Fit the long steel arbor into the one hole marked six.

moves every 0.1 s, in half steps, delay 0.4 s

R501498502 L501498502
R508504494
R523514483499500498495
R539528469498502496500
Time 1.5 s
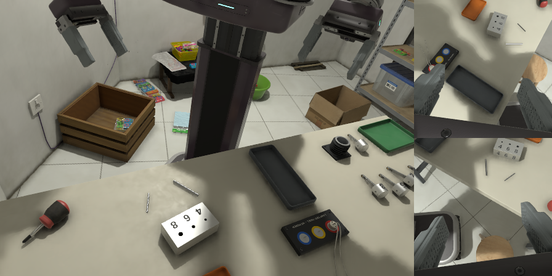C541 R457581393556574462457486411094e436474433 L568565381459574446426507567094e579456421

R553538458500502496489
R563544451499502494500
R570550446498504492486
R570554446498504492500
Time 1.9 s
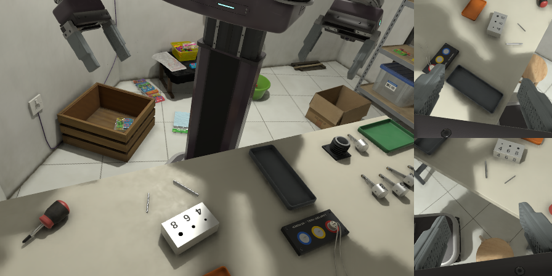C541 R462584389557573462457487411089e438477428 L568565381459574446426507566094e579456421

R568554447498504492486
R568556447498504492500
R566558447498504490496
R565562450498506490500
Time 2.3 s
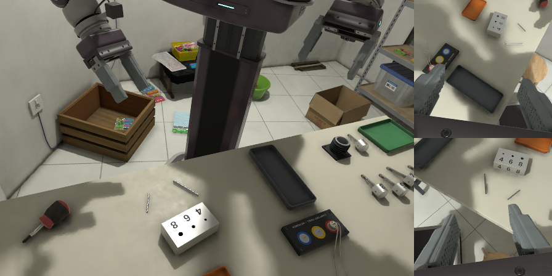C541 R476596377560570461455490411064e447490417 L568565381459574447426507566094e579456421

R562564454499506487500
R556566459500504485500
R547566467500504485500
R534558478499504487500
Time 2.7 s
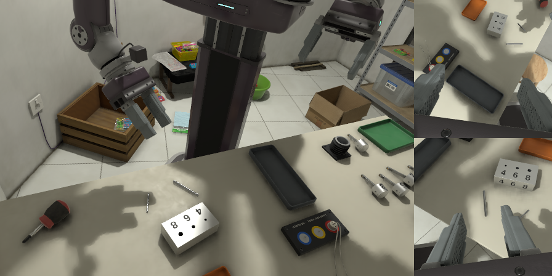C541 R492609365564566460452493413046e457507408 L568565381459574447426507566094e579456421

R521546488498504492500
R509528496500504496500
R502510499
hold
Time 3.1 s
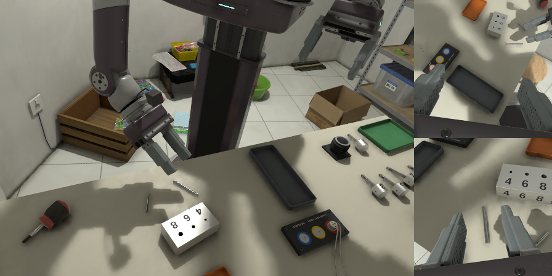C541 R503624356570559459450499414046e463527405 L569565381459574447426507566094e579456421

hold
hold
hold
hold
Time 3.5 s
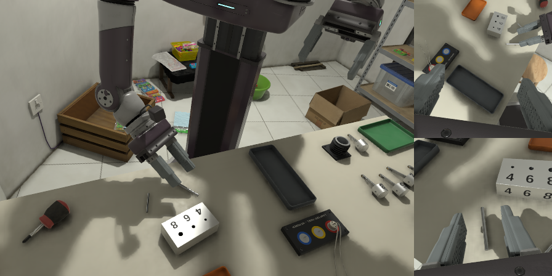C541 R504628355570558458448500414046e464531406 L569565381459574447426507567094e579456421

R497496503
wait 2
R501500502500500500479
R506512504
R509524505498500501490
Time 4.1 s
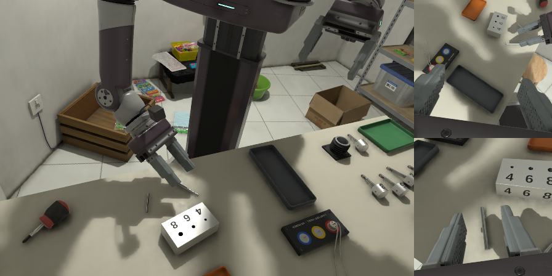C541 R504627356570558458448500414046e464531406 L568565381459574447426507567094e579456421

R506528504
R503528503
R502522504
R499516503
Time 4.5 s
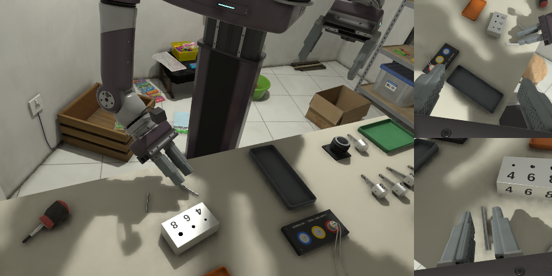C541 R505631356570558458448500414022e465534406 L568565381459574447426507567094e579456421

hold
R499506503500502500500
hold
hold
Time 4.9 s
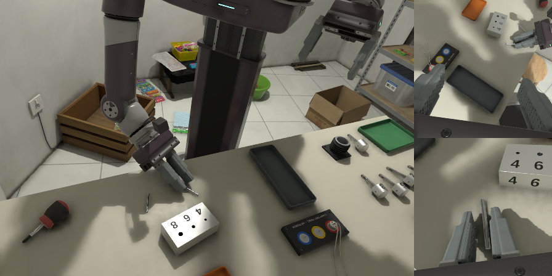C541 R506635356570557458449500414023e466539407 L568565381459574447426507567094e579456421

R499504503501500502496
R499502503
R498502501501500502496
hold
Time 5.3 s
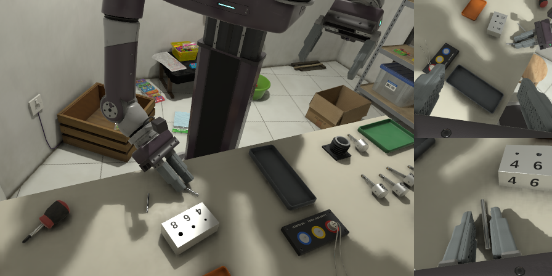C541 R506635356570556457448500415022e465540407 L569565381459574447426507567094e579456421

R498502501501502502496
hold
R501502502500500500497
hold
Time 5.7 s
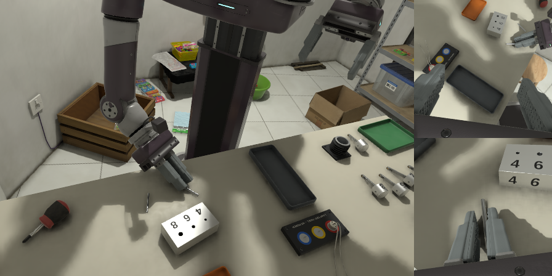C541 R505635356570557458448500414015e465540407 L569565381459574447426507567094e579456421

R501502502500500500497
hold
hold
R499502503
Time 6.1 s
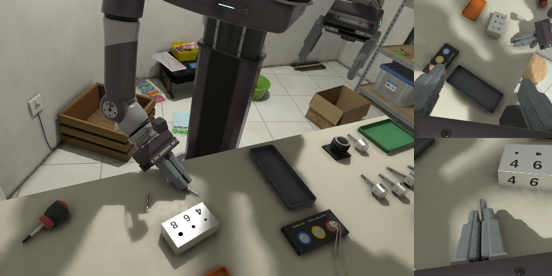C541 R505635356570557457448500415006e465540407 L568565381459574447426507567094e579456421

hold
R499502503501500502505
hold
hold
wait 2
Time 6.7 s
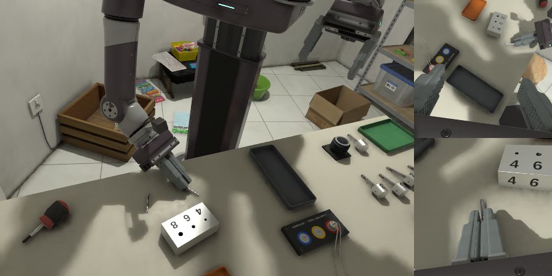C541 R505635356570557457448500415005e466540407 L569565381459574447426507567094e579456421

R500478500500502504500
R499454494499504512500
R501436484498504521500
R504430476497506528500
R507434464497508532500
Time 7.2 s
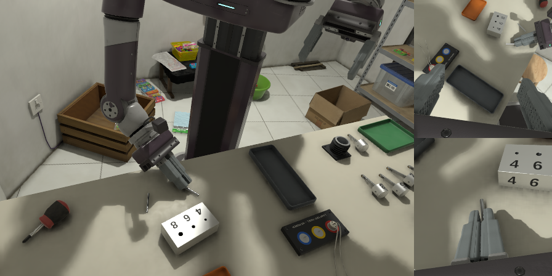C541 R505634356569558457447499415005e466537406 L568565381459574447426507567094e579456421

R510444456498508534500
R511458448496508535500
R512472444495508533500
R512484444495510533500
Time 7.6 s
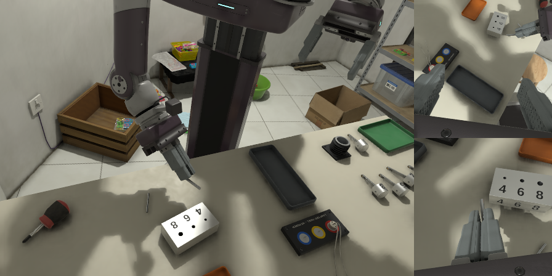C541 R506620350554569452445487418005e473518405 L569565381459574447426507567094e579456421

R511492447496510535500
R509504452494510536500
R507512462494510534500
R504518476496508530500
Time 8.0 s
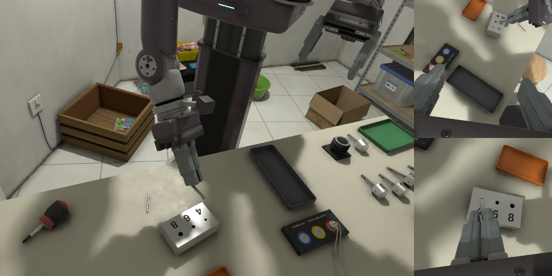C541 R509614338533579448445471422005e483512406 L568565381459574447426507567094e579456421

R499518487496504530500
R497510493495480533500
R499502498496454539500
R498498501498434547500
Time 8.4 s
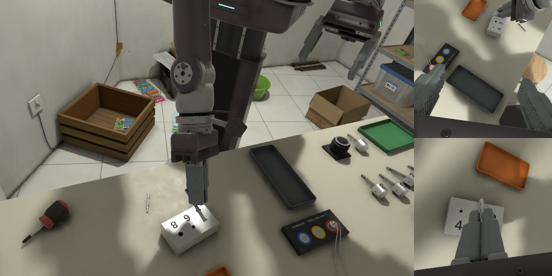C541 R511617330509583444450456426005e492521409 L569565381459574447426507567094e579456421

R499498503497422554500
R499498503497420556500
R500498504498418558500
R500498504499420555500
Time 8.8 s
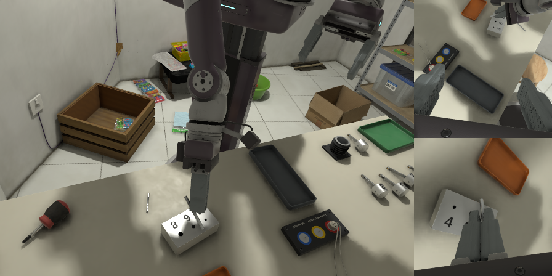C541 R511619328502582443491443418005e494525410 L568565381459574447426507567094e579456421

R499498503499420555500
R497498503497420556500
R497498503497422554500
R500500504499430549500
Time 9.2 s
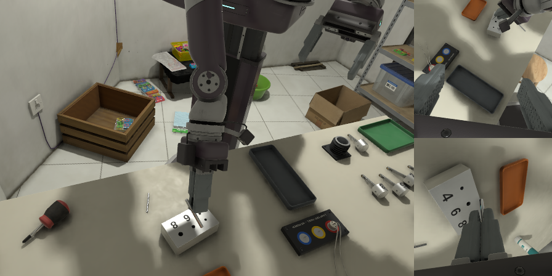C541 R511618328502582443563455437005e495522407 L569565381459574447426507567094e579456421

R499498503499444540500
R499498503500468524500
hold
R499498503498498501500
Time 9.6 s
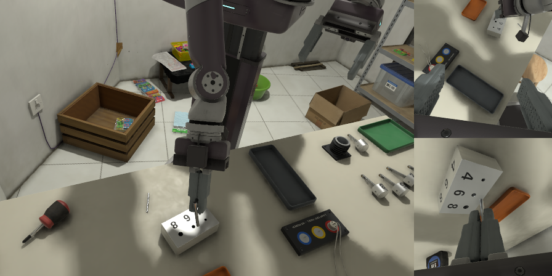C541 R511618328502582443599489488005e495521406 L568565381459574447426507567094e579456421

hold
hold
hold
R496500506500500500500
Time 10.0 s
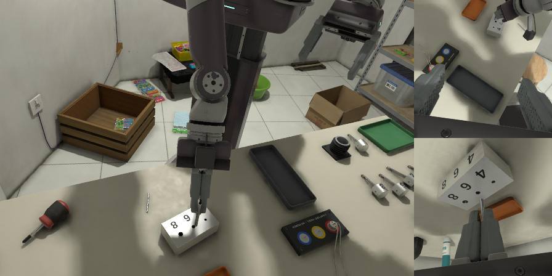C541 R511619328501582443600500503005e495521406 L569565381459574447426507567094e579456421

R495506509503500501500
R495508509
R496506506
hold
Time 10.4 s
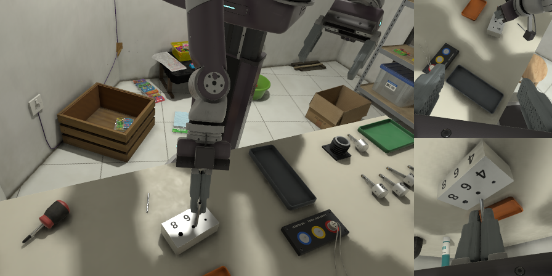C541 R510619328502582443600500503005e495521406 L568565381459574447426507567094e579456421

hold
hold
hold
R501500502
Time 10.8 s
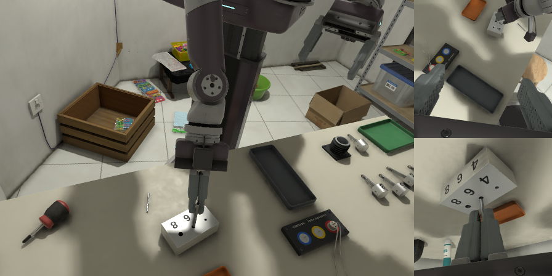C541 R510620329501583444600500503005e495522406 L568565381459574447426507567094e579456421

R501504502
R499506503
R499506503
hold
R499500503
hold
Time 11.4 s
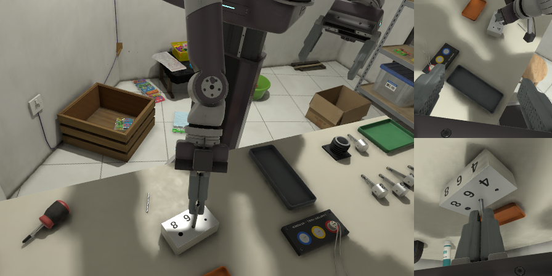C541 R510621329501583444600501503005e495523406 L568565381459574447426507567094e579456421

hold
R499504503
R499510503
R499512503
R499512503
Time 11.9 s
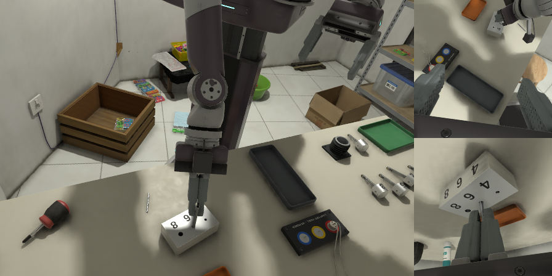C541 R510622329501583444600500503005e495524406 L568565381459574447426507567094e579456421

R499510503
R499508503
hold
hold
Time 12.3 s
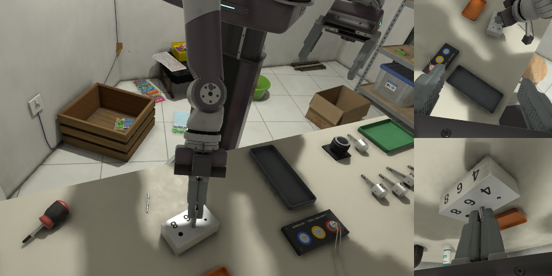C541 R510625329501583444600501503005e495527406 L568565381459574447426507567094e579456421

hold
R500500504500500500515
hold
R499498503
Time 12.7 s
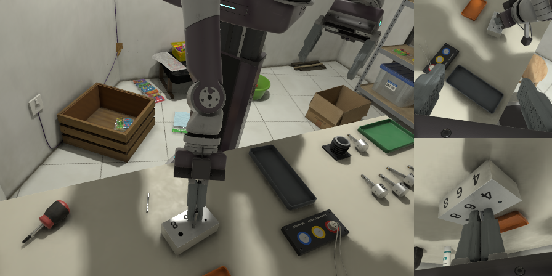C541 R510626329501582443600501503005e495528406 L568565381459574447426507567094e579456421

hold
R498494510500500500520
R498486521
R498474534e501466517 Le500500500
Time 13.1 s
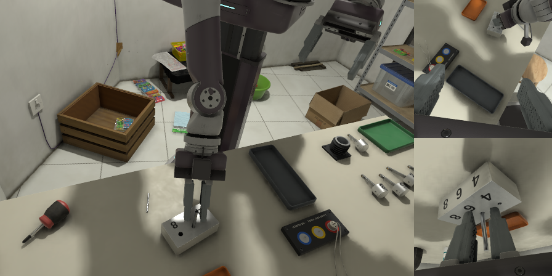C541 R510627329501582443600501503020e495528406 L569565381459574447426507567094e579456421

R499462545
R499450549
R499442549503500501500
R499442540
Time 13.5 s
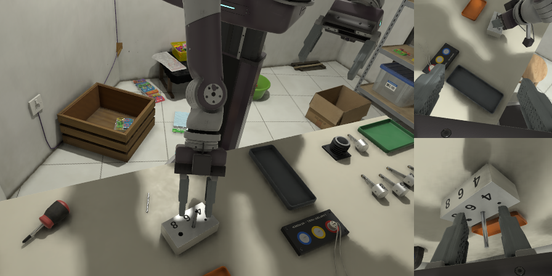C541 R510624332501582443600501503040e495524408 L568565381459574447426507567094e579456421

R498450529
R498468521
R498486510
R497496503
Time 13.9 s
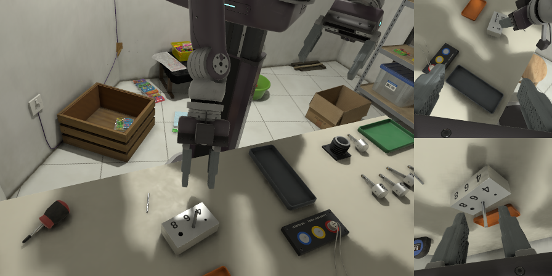C541 R510612342501582443600501503040e495510414 L568565381459574447426507567094e579456421

hold
hold
hold
hold
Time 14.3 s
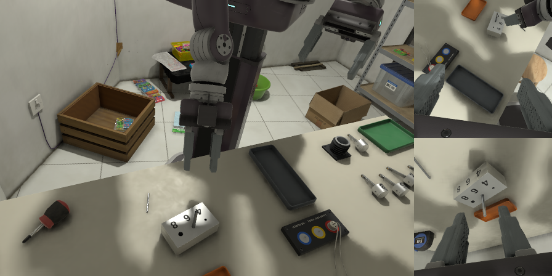C541 R510608344501583444600501503040e495506416 L569565381459574447426507567094e579456421

hold
hold
hold
hold
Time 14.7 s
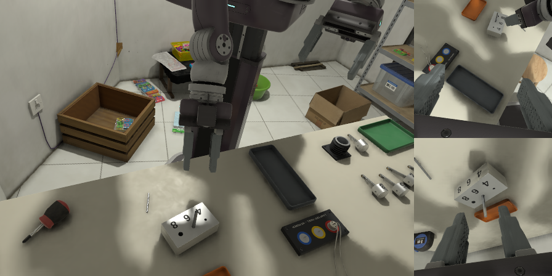C541 R510608344501583444600501503040e495506416 L569565381459574447426507567094e579456421

hold
hold
hold
hold
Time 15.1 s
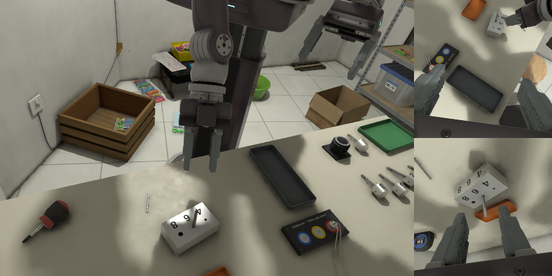C541 R510608344501583444600501503040e495506416 L569565381459574447426507567094e579456421

done
